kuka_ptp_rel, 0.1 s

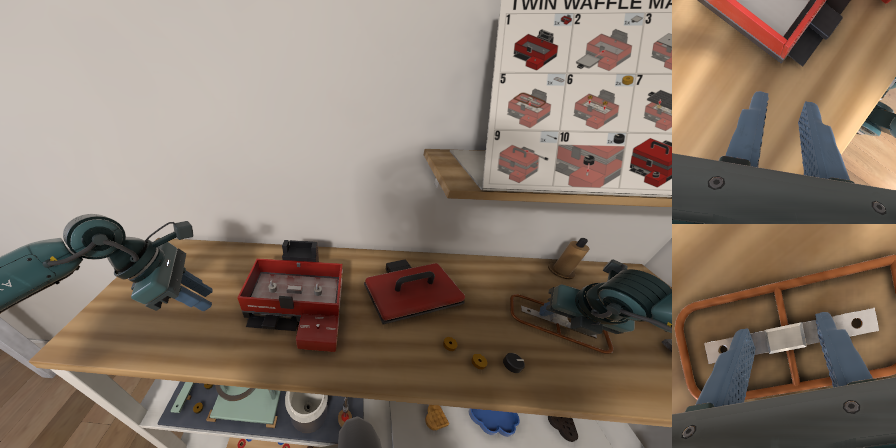R joints 48 74 -66 97 -127 56 57, 494 -473 21, 43 -19 -88, -41 -91 -1, 50. L joints 29 72 -31 112 -89 73 -38, 424 295 105, 19 -43 -88, -92 -40 0, 26. Torso joints 437. Base. Head 4 36. Camera 117 6 521, 81 6 -58, 7 -100 0

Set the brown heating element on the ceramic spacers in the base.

R: PTP_REL {A1 0.05, A2 0.03, A3 0.04, A4 0.07, A5 0.08, A6 0.08, A7 -0.05}
R: GRIP(9.6)
L: GRIP(26.8)
